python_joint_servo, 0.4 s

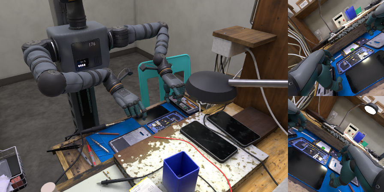R joints 90 7 -111 124 22 -97 121, 400 71 47, 38 14 -92, 92 7 39, 38, tips 15 11 113, 15 83 114, 6 44 75, -10 41 66, -22 39 59. L joints 92 97 -117 138 11 -33 80, 401 250 46, 37 -14 -92, -92 8 -39, 37, tips 15 -11 113, 15 -83 114, 6 -44 75, -10 -40 66, -22 -39 59. Torso joints 548. Camera 957 -293 579, -69 48 -54, 57 82 0
right.servo_j([1.571, 0.128, -1.938, 2.173, 0.381, -1.691, 2.112])
right.gripper.move(0.038)
right.move_thumb(0.015, 0.011, 0.113)
right.move_index(0.015, 0.083, 0.114)
right.move_middle(0.006, 0.044, 0.075)
right.move_ring(-0.010, 0.041, 0.066)
right.move_little(-0.022, 0.039, 0.059)
left.servo_j([1.599, 1.697, -2.037, 2.417, 0.183, -0.583, 1.396])
left.gripper.move(0.037)
left.move_thumb(0.015, -0.011, 0.113)
left.move_index(0.015, -0.083, 0.114)
left.move_middle(0.006, -0.044, 0.075)
left.move_ring(-0.010, -0.040, 0.066)
left.move_little(-0.022, -0.039, 0.059)
torso.move(0.548)

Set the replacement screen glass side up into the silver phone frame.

right.servo_j([1.508, 0.112, -1.995, 2.117, 0.305, -1.668, 2.132])
right.gripper.move(0.037)
right.move_thumb(0.016, 0.011, 0.113)
left.servo_j([1.571, 1.635, -2.130, 2.370, -0.051, -0.591, 1.592])
left.move_thumb(0.015, -0.011, 0.114)
left.move_index(0.015, -0.083, 0.115)
left.move_ring(-0.010, -0.040, 0.065)
left.move_little(-0.021, -0.039, 0.059)
